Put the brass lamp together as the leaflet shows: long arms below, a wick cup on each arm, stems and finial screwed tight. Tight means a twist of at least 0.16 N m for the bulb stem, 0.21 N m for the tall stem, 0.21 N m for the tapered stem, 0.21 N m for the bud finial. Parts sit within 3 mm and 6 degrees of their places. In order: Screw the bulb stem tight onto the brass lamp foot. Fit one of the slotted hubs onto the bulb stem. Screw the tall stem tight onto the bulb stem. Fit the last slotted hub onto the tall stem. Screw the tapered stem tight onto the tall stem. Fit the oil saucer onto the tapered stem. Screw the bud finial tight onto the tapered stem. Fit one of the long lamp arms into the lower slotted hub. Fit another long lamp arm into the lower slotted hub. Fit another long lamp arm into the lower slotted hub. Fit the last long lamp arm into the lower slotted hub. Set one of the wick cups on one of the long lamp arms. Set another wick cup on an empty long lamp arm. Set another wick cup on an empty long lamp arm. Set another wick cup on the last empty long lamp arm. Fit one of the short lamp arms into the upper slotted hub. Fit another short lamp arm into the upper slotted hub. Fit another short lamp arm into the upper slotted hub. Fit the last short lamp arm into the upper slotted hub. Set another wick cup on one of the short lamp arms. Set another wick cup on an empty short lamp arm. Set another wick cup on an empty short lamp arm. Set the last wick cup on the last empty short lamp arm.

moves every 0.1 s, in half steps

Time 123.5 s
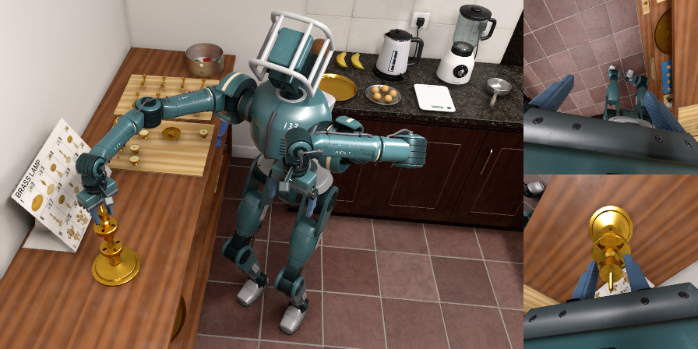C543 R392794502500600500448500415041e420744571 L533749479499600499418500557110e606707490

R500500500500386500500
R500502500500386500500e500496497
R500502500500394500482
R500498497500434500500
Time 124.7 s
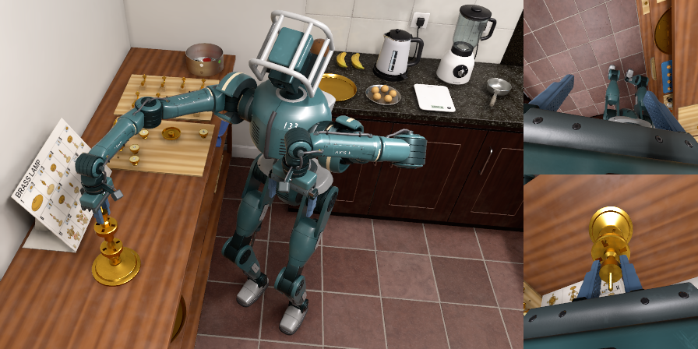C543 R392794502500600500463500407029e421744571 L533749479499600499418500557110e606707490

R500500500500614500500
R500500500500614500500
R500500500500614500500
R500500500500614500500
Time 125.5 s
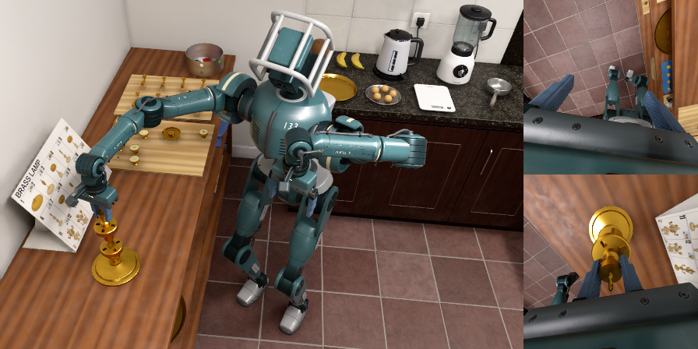C543 R392794502500600500412500547029e421743571 L533749479499600499418500557110e606707490

R500500500500614500500
R500500500500614500500
R500500500501614498500
R500500500501616498500
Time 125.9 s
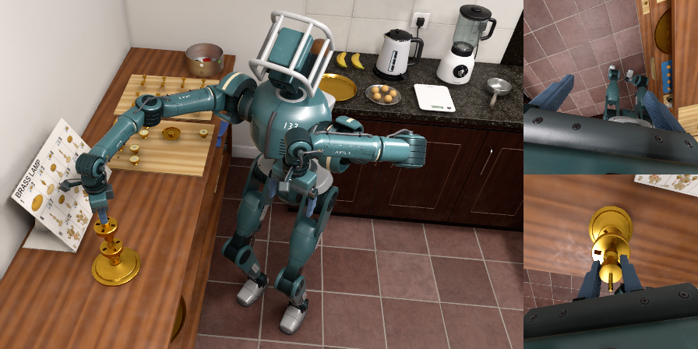C543 R392794502500600500467500595029e421742571 L533749479499600499418500557110e606707490

R500500500500614500500
R500500500500614500500
R500500500500616500500
R500500500500618500500
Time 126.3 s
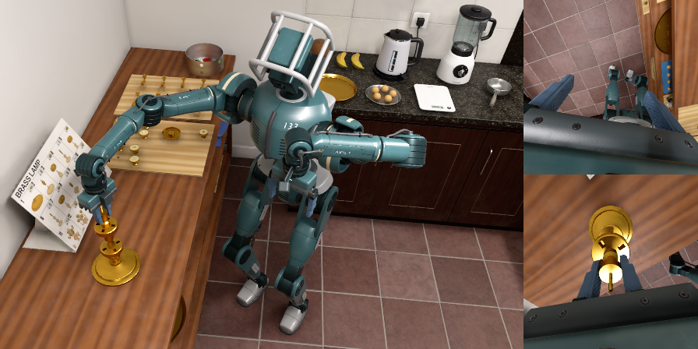C543 R392794502500600500558500582028e421742571 L533749479499600499418500557110e606707490

R500500500500616500500
R500500500501616498500
R499500502501608498500
R499500502500570500500
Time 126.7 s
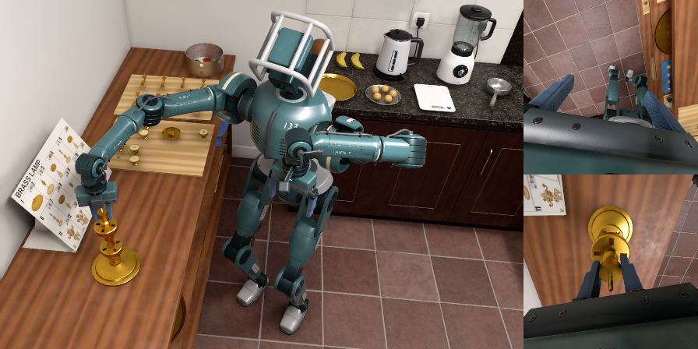C543 R392794501500600500599500514029e421741571 L533749479499600499418500557110e606707490

hold
hold
hold
R500500500500500500523
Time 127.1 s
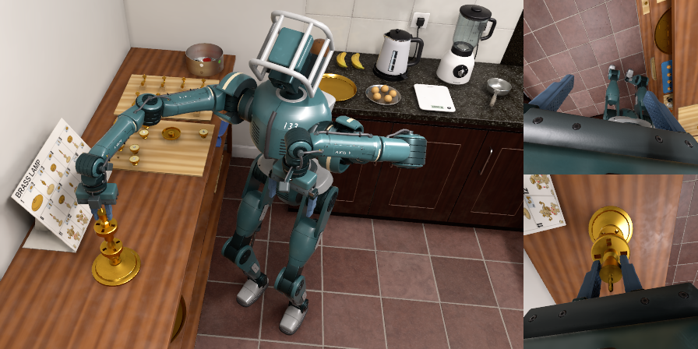C543 R392794502500600500600500502029e421741571 L533749479499600499418500557110e606707490

hold
hold
hold
hold
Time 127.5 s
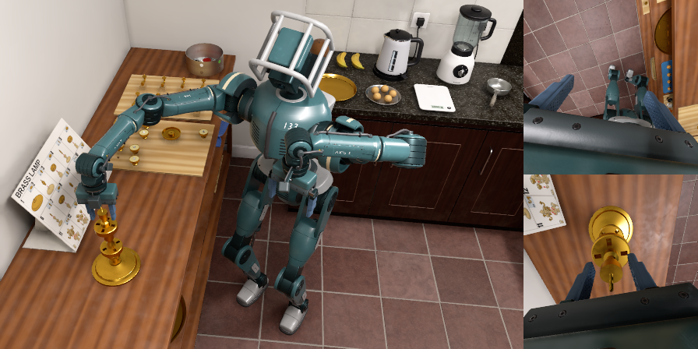C543 R392794502500600500600500502052e421741571 L533749479499600499418500557110e606707490

hold
R500486500
R500462500
R503454512500498500500
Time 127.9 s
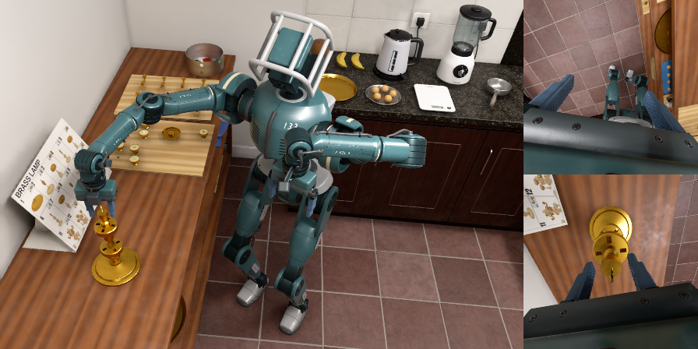C543 R392789502500600500600500502052e421740571 L533749479499600499418500557110e606707490

R503466538498492499500e478470547
R502486571497482500500e458480592
R507504600496472499500e450492627
R512516620494464498500
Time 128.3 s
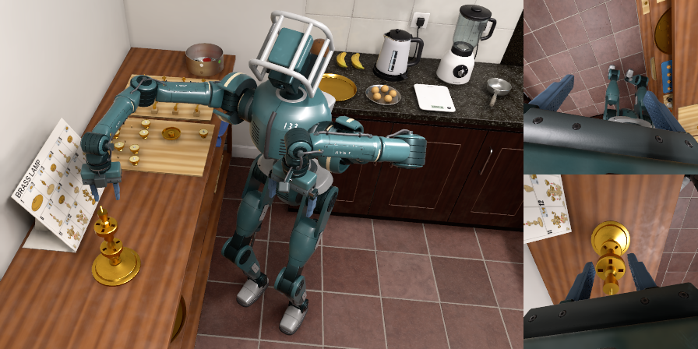C543 R393788519500600497598501518052e414735589 L533749479499600500418500557110e606707490

R516524628493458497500
R518530632493454497500
R519534633494452495500
R523534631494452495500
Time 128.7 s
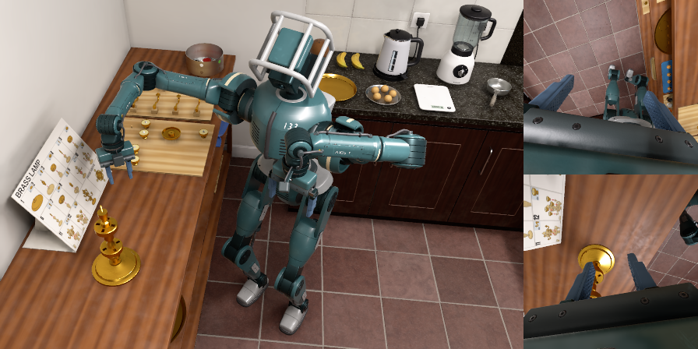C543 R397794547504600492587501549052e409741621 L533749479499600500418500557110e606707491

R524536630494450495500
R524538630495448493540
R525540632495448493540
R525540632497446495540
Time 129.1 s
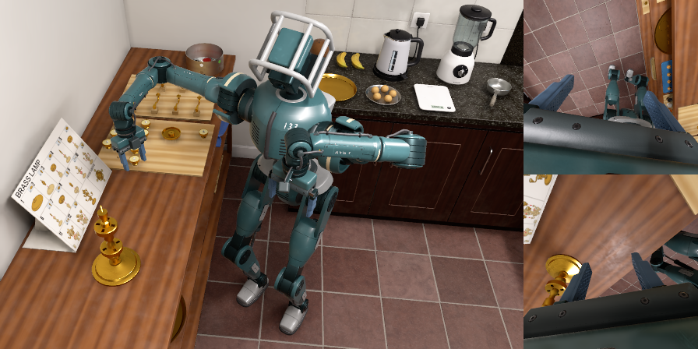C543 R403802575511599490562501578068e417752649 L533749479499600500418500557110e606707491

R526538631498446493540
R526538631499448492500e574544590
R525540632496448492500e583544585
R523540631498448493500e587536574
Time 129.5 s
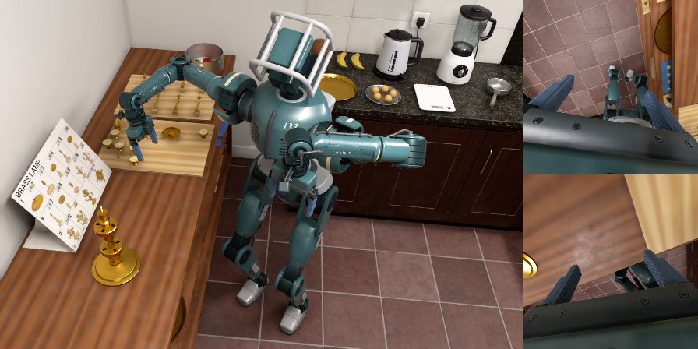C543 R408811603519598493528501596103e433761669 L533749479499600500418500557110e606707491

R522540633501450493500e583530559
R520540631501452493500e581508552
R518540635501454493500e578484547
R517540636502456494500
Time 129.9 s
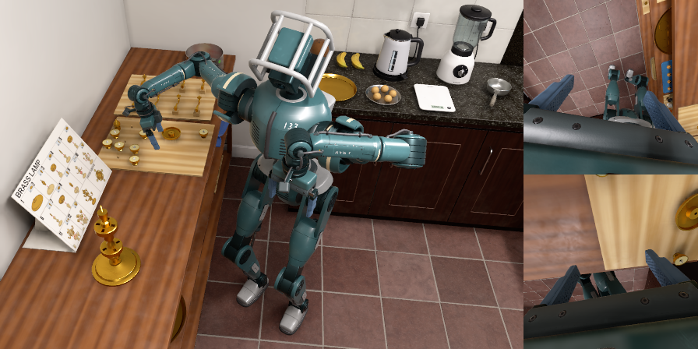C543 R413820632526597501493500600104e452763681 L533749479499600500418500557110e606707490

R513540634502458494500e566468532
R510542631501460496500
R508544634502464497500
R507546629502468497500e541488512
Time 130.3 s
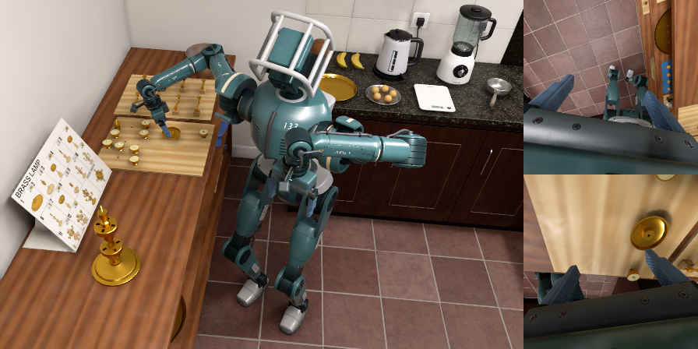C543 R416829660528596510466500594104e465757687 L533749479499600499418500557110e606707490

R505550622502472497500e528500507
R503552602502476497500e517506504
R500548567501484498500
R499536533
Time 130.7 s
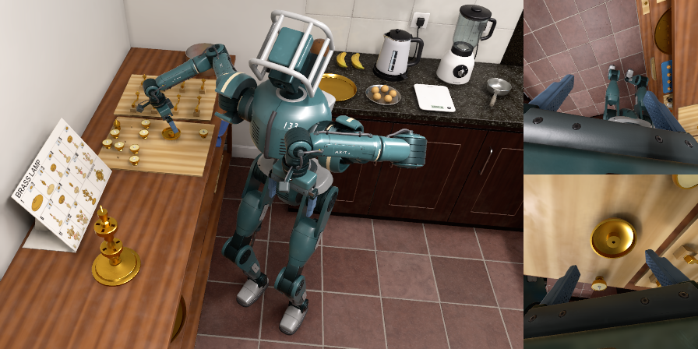C543 R416839679528595514452501588104e469758688 L533749479499600499418500557110e606707490

R498518512502498501500
hold
hold
hold
hold
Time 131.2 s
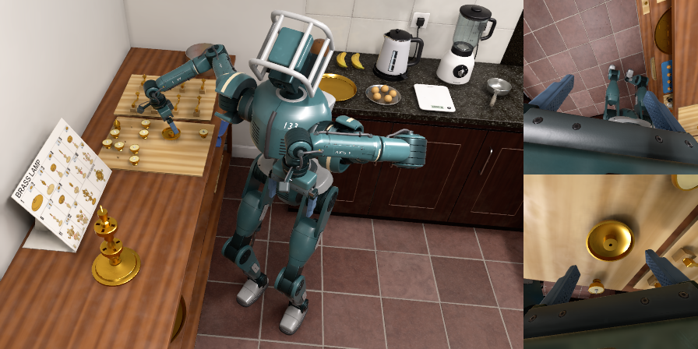C543 R416841680527595515452500588104e468758688 L533749479499600499418500557110e606707490

R496528502
R495554503
R496560502e485528493
R499548502499500502460
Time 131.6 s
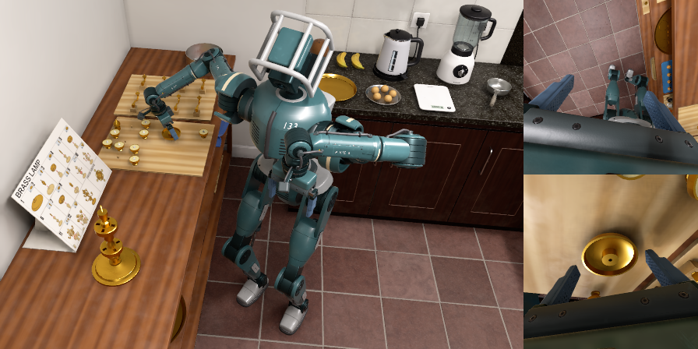C543 R415851680528595515452500588104e465762687 L533749479499600499418500557110e606707490

R500528500499500502460
R500510500500500500460
R498502499500500500460
R500500500500500500460
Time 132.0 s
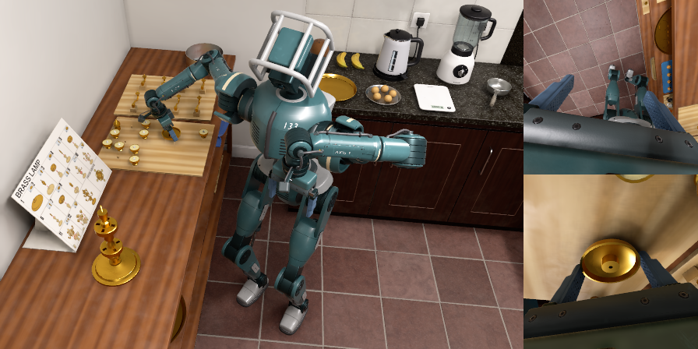C543 R415853680527595515452500588084e464764686 L533749479499600499418500557110e606707490

R500502500500500500490
R500502500500500500490
R500502500500500500490
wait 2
R498474493
R496446479500502500500e511478506
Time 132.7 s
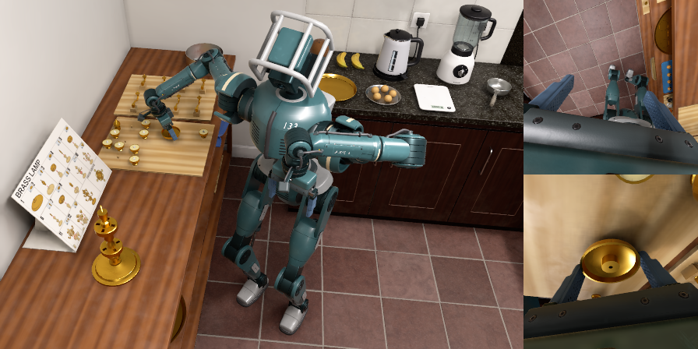C543 R415850679527595515452500588084e465763686 L533749479499600499418500557110e606707490

R491426444500508500500e500480503
R486420409500516500500e483484496
R481424390501520498500e465492490
R480432384501522498500e456502485
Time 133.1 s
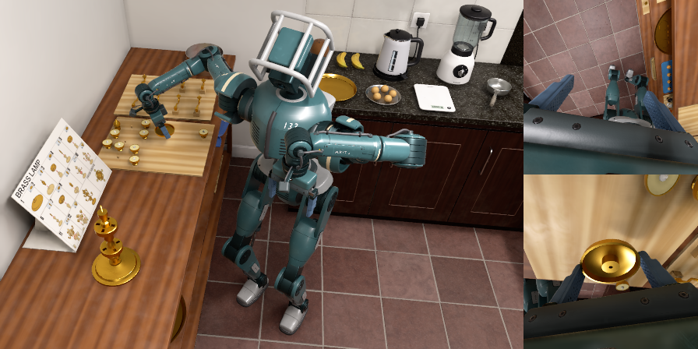C543 R412834660529595512463499593084e462759686 L533749479499600499418500557110e606707490

R480436381498522499500e445500479
R481436380498524499500e439498474
R481438380500528500500e434500468
R481438377500530500500e432500463
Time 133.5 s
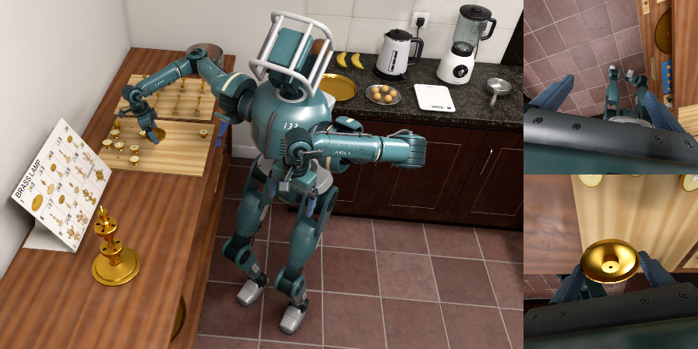C543 R407820634530595506482500598084e449759681 L533749479499600499418500557110e606707491

R481438377498530499500e430496457
R482438378498532499500e427498447
R481438380500534500500
R482440378500536500500
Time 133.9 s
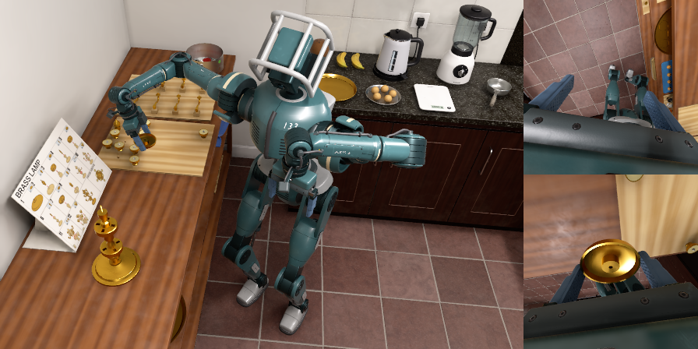C543 R403806608531595499506500600084e434758670 L533749479499600499418500557110e606707490

R482438378500538500500
R484438379500538500500
R483438377500540500500
R485440375500542500500
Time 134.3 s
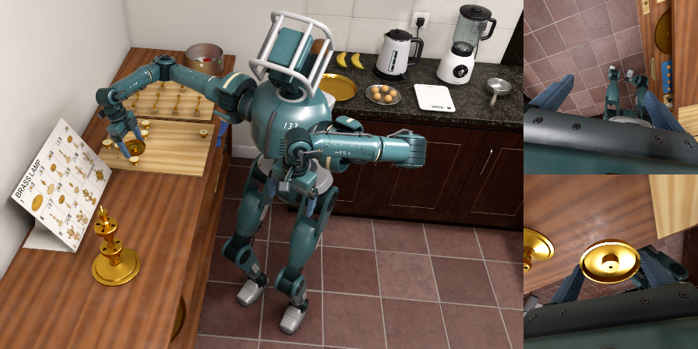C543 R400793581529595490534499594084e420753654 L533749479499600499418500557110e606707490

R486442376499542502500
R487444375499542502500
R487446375497544500500e468464408
R487450372498542499500e477458404
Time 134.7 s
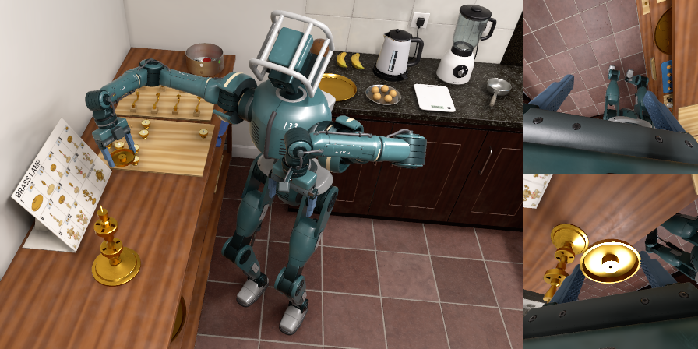C543 R397781554525595481562500579084e412747635 L533749479499600499418500557110e606707490

R488452370500540500500
R488460370500540503500
R488466368499538502500
R488474368499534502500
